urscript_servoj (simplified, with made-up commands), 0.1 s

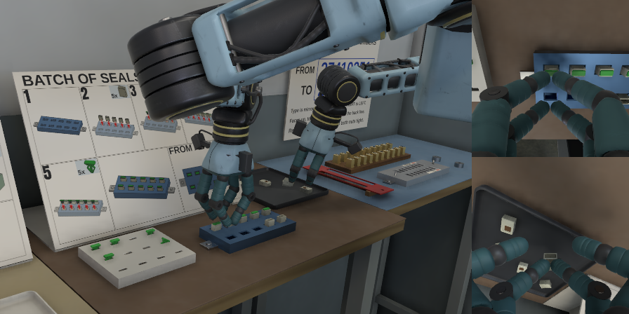R joints 13 67 -44 125 41 -73 -51, 389 -278 51, 26 -4 -97, -21 97 -9, 37, tips 19 -26 111, 19 27 111, -19 8 129, -19 -8 129. L joints 64 18 -91 91 -116 81 -31, 413 6 52, 1 0 -100, -29 -96 0, 1, tips 19 9 131, 19 -8 131, -19 -8 131, -19 8 131. Torso joints 782. Base. Camera 2 727 394, 46 -84 -27, -86 -50 8
right: servoj([0.2279, 1.1635, -0.7745, 2.1752, 0.7073, -1.2705, -0.8819])
right: rq_move(171)
right: set_thumb([0.019, -0.026, 0.111])
right: set_index([0.019, 0.027, 0.111])
right: set_middle([-0.019, 0.008, 0.129])
right: set_ring([-0.019, -0.008, 0.129])
left: servoj([1.1102, 0.3064, -1.5954, 1.5938, -2.0276, 1.4160, -0.5336])
left: rq_move(253)
left: set_thumb([0.019, 0.009, 0.131])
left: set_index([0.019, -0.008, 0.131])
left: set_middle([-0.019, -0.008, 0.131])
left: set_ring([-0.019, 0.008, 0.131])
set_torso([0.782])
set_base([0.000, 0.000, 0.0000])

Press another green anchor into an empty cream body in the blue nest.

right: servoj([0.2866, 1.1414, -0.8877, 2.2801, 0.5344, -1.3263, -1.1761])
right: rq_move(172)
right: set_index([0.019, 0.026, 0.110])
right: set_middle([-0.019, 0.003, 0.127])
right: set_ring([-0.019, -0.003, 0.127])
left: servoj([1.1266, 0.3307, -1.5814, 1.6098, -2.0080, 1.4305, -0.5496])
left: rq_move(242)
left: set_thumb([0.019, 0.011, 0.131])
left: set_index([0.019, -0.011, 0.131])
left: set_middle([-0.019, -0.011, 0.131])
left: set_ring([-0.019, 0.010, 0.131])
set_base([0.000, 0.000, -0.0001])
